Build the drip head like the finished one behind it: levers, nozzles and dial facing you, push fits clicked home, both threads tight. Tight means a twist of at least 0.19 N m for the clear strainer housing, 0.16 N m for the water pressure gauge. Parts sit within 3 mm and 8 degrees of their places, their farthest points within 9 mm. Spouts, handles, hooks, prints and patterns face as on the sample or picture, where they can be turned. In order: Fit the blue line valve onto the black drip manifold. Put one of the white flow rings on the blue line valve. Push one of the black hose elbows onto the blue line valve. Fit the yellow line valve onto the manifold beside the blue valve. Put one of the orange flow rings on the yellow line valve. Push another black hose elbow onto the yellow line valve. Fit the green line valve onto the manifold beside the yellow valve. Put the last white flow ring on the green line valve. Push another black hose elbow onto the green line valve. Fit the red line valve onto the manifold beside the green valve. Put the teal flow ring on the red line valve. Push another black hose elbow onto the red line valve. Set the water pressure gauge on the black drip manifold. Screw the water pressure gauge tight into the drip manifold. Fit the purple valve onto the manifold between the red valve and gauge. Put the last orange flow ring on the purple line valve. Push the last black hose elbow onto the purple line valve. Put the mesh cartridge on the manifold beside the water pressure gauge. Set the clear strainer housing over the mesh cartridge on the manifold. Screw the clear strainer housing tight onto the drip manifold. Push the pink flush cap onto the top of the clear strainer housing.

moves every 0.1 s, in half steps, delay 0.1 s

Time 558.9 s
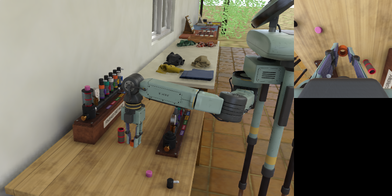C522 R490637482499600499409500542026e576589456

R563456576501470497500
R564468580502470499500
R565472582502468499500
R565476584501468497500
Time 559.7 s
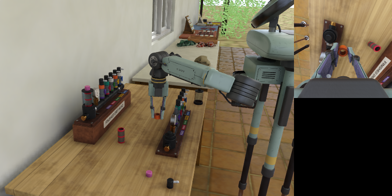C522 R516623514500600499400500499026e585574457

R566480586501468497500e485486513
R566484586502470499500e477494514
R564488580500472500500e474492517
R555500570501474497500e465508514
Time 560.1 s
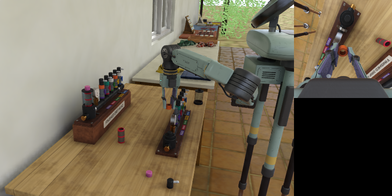C522 R530619531500600499403500477026e583570459

R541508554501480497500e468512511
R523512532502488499500e478512505
R510510511
hold
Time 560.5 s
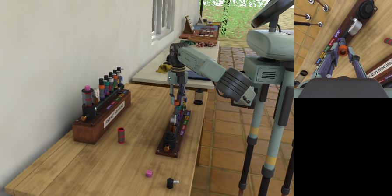C522 R539619543500600499407500463026e577571462

R500502500
hold
hold
R499508498
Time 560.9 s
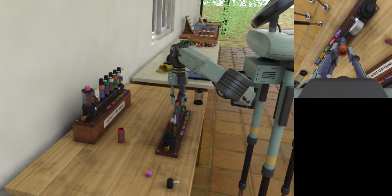C522 R539620543500600500407500463026e577572462

R499518498
R499524498
R500526500
R500534500
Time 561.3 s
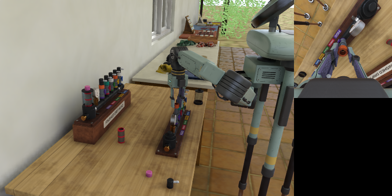C522 R539624543500600500407500463026e576573461

R500540500
R500534500
R501522502500500500511
R500510500
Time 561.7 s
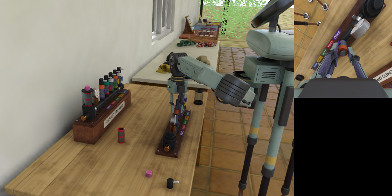C522 R539631543500600500407500463026e575576460

R500504500
hold
R500500500
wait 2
R500488500
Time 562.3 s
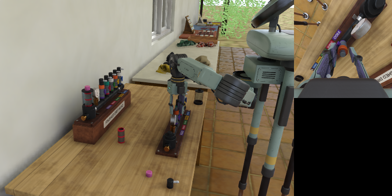C522 R539632543500600500407500463037e575576460

R500474500
R498458494500494500500
R496450482500488500504
R493454454500480500500
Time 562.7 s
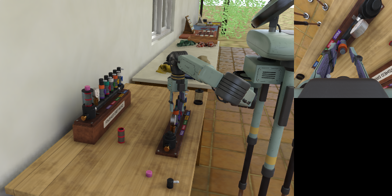C522 R539626542500600500408500460038e578573460

R490468425500474500500
R487486403500468500500
R486500393500466500500
R486510393499466498500
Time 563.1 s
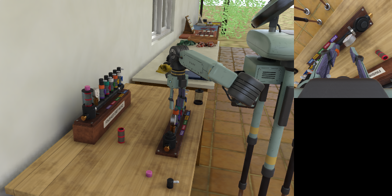C522 R537620526500600500418500443041e592576453

R486512393499464498500
R485514391498464501500
R487516395498466501500
R484518394498466501500
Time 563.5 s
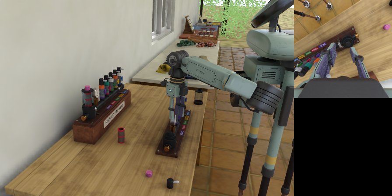C522 R534622503500600500435501424041e605580448

R485518396498466501500
R486516393498464501500
R486516393498464501500
R485518396498466501500
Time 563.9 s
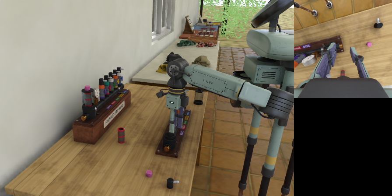C522 R531626484501600501453501412041e611583447

R484520394498464501500
R485524397498466501500
R486530399498466501500
R485544404498466501500
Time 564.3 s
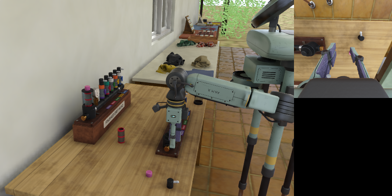C522 R528630462501600501477501403041e615585446

R487552416498468501500
R491558440498472501500
R493554465498478501500
R496538487498488501500
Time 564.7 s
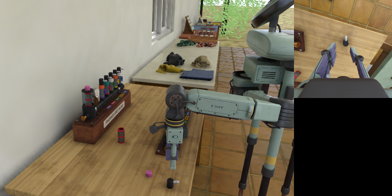C522 R525641444501600501502501400041e615591444

R497520497
R500506500500498500500
hold
hold
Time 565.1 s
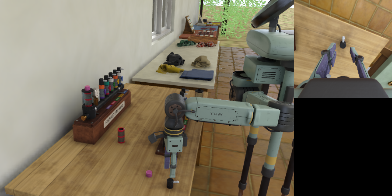C522 R525645443501600500506500400041e614592444

hold
R498510501501502502500
R499522503501506502500
R501542502500508500500
R501556502500510500500
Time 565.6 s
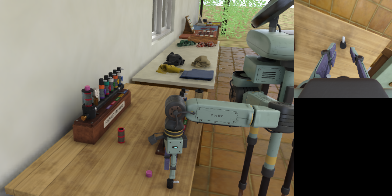C522 R525647443500600501504501400041e615594444

R500558500
R500548500500502500470
R500530500
R500516500
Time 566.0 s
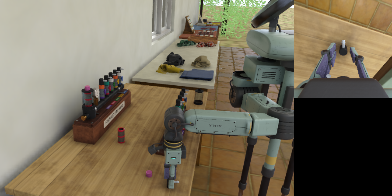C522 R525658443500600501500501400041e615599443

R500506500
hold
hold
hold
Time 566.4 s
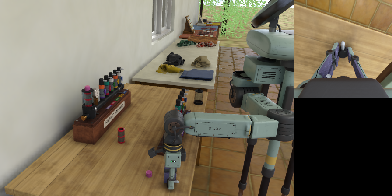C522 R525660443500600501500501400022e615600443

hold
R500486500
R499470504500502500500
R502446518500504500500
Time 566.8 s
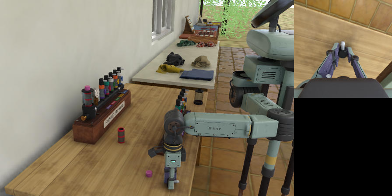C522 R525660443500600501500501400022e615600443

R506428538500506500500
R510422562500508500500
R510426583500508500500
R513440597499508498500
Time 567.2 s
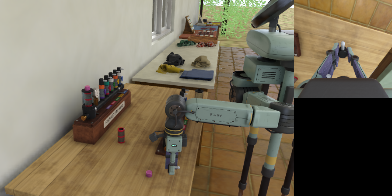C522 R526644453500600500495500400022e616590445

R513452603501508497500
R515456611502508499500
R515460611502508499500
R515462611502508499500
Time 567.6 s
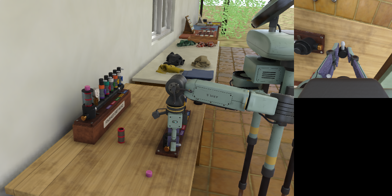C522 R529634474500600500489500401022e614583446

R515464609502508499500
R515464609502508499500
R513464611502508499500
R513464611502508499500
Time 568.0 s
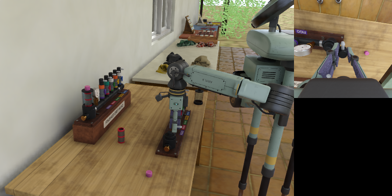C522 R533626497500600499483499401022e607576449

R514464613502508499500e444468522
R516464613502508499500e427490520
R516466613502508499500e420492524
R513474611502508499500e421482534
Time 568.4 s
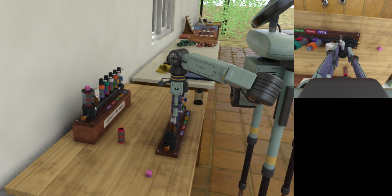C522 R536619520500600500478500403022e594571454

R514484607502508499500e414492539
R511502591502506499500e422504532
R507520567502506499500e443504525
R504522532e475502513
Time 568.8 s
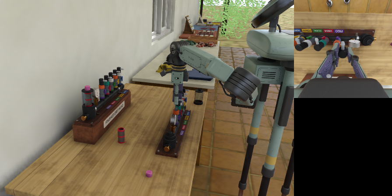C522 R539616539500600500473500404022e581570460

R502514514
hold
hold
hold
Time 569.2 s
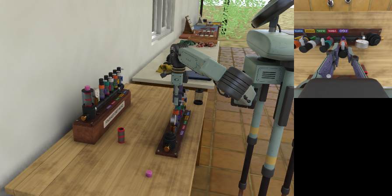C522 R539620543501600500472500404022e578570462

R499508498500498500500
R499518496
R499524498500498500500
R500524500
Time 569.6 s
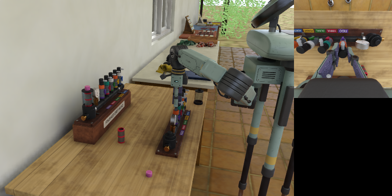C522 R539623543501600500473501404022e578571461

R502526499
R500530500
R498534501
R500530500
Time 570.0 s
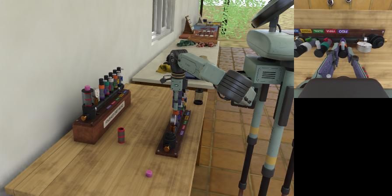C522 R539626543500600500473500404022e577573461

R500532500
hold
R497518499
R497502499
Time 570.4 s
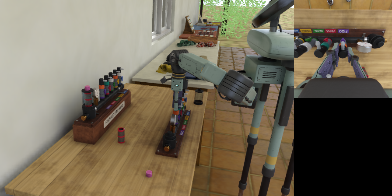C522 R539627543500600501473500404022e577573461

R500498500
R500498500
hold
hold
R500498500500500500510
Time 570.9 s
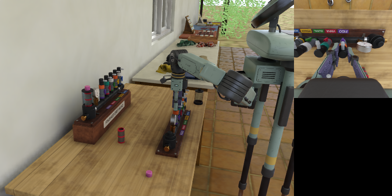C522 R539626543500600500473501404022e578573461

R500498500500500500508
hold
hold
R500494500500500500504
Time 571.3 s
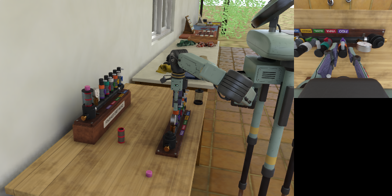C522 R539626543500600501473501404030e578573461

R500482500
R495468497
R486454496
R467456488500500500516
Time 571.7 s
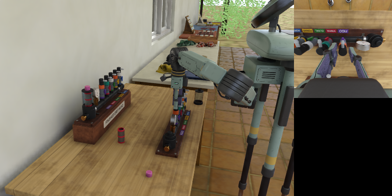C522 R539621542500600501473501404034e578571461

R437468481
R411486472
R402502471
R399512468498500501500
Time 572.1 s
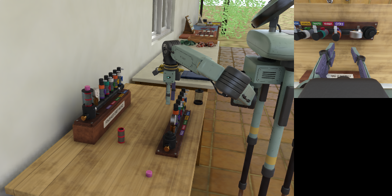C522 R527616539501600501473501404050e575570463

R399516468
R395520467
R397524469
R397526469
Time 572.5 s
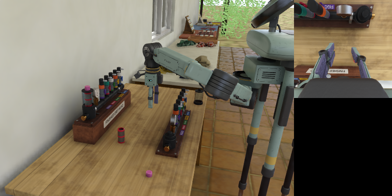C522 R506618532501600500473501404050e567574467

R397530469
R401534469
R406544470
R420550474
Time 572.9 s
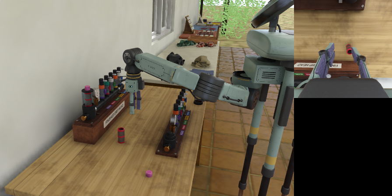C522 R483625525501600500473501404050e554580475

R444552483
R468542492
R487526498
R496512499
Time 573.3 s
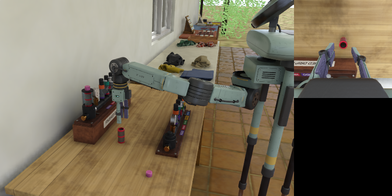C522 R473634522501600500473501404050e550584478

R500504500
hold
hold
hold
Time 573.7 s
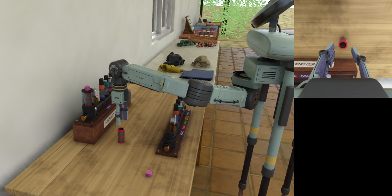C522 R472635522500600500473500404050e550585478

R500510500
R500522500
R500542500
R501556502
R501556502
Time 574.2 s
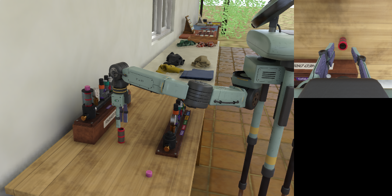C522 R472640522500600500473500404050e550587477

R500546500500500500476
R500532500
R500518500
hold
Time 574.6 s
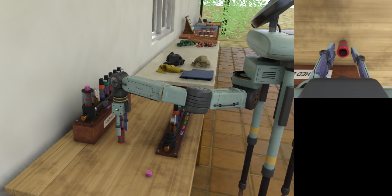C522 R472650522500600500473500404040e550592476

hold
hold
hold
R500500500500500500495
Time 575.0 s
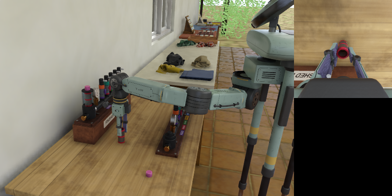C522 R472650522500600500473500404030e550592476

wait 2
R502488499
R506472498
R527454493
R554442486
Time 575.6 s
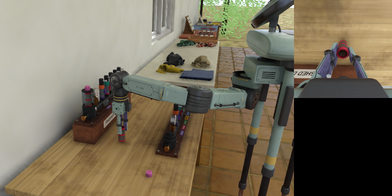C522 R474645521500600500473500404030e552589475

R577440479
R593442476e570474445
R601450473
R603454473
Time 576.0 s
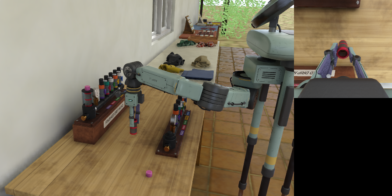C522 R492634517499600500473500404030e565583464

R606456471
R606460471
R606464471
R603470473
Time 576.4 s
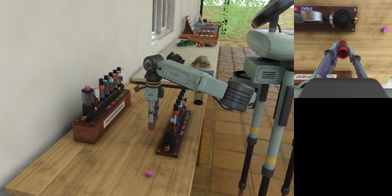C522 R511626511499600500473500404030e579580457

R587482478
R570496483
R541506491
R517508494
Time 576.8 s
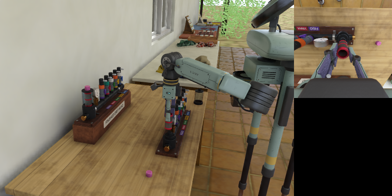C522 R529624507500600500473500404030e597579450

hold
hold
hold
R501510502
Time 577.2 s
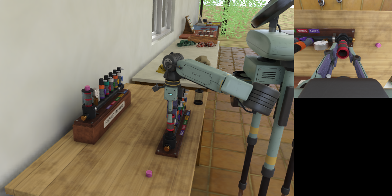C522 R529624507500600500473500404030e597580450

R501518502
R500524500
R500524500
R500524500
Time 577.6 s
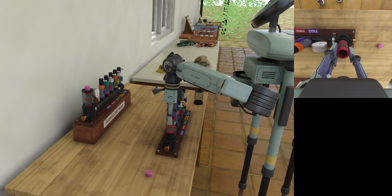C522 R529628507500600500473500404030e597581449

R502520499500500500510
R502512499
hold
hold
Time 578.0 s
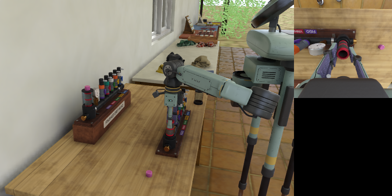C522 R529631507500600500473500404040e598583449

hold
hold
R500488500
R501472502
R503450510500498500500
